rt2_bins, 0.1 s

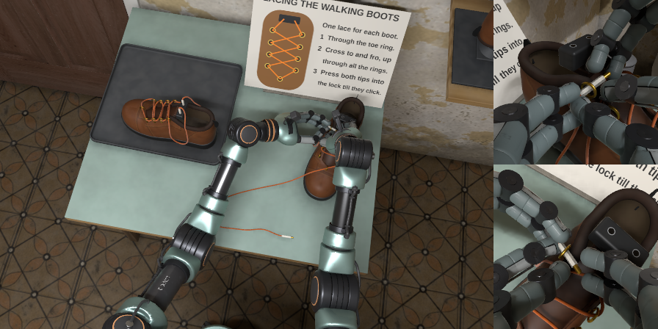R 766 18 896, 54 23 -81, 66 -72 24, 8, tips 0 -13 145, 12 12 146, -12 12 146. L 776 58 879, 58 -75 -31, -80 -60 -3, 0, tips 0 4 146, 12 -5 148, -12 0 146. Base. Camera 136 6 2144, 33 14 -93, 42 -91 1

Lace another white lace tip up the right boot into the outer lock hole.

0 128 128 128 128 128 128 241 128 130 128 128 127 128 128 126 128 128 128 128 128 128 128 255 128 128 128 128 128 128 128 128 128 128 128 128
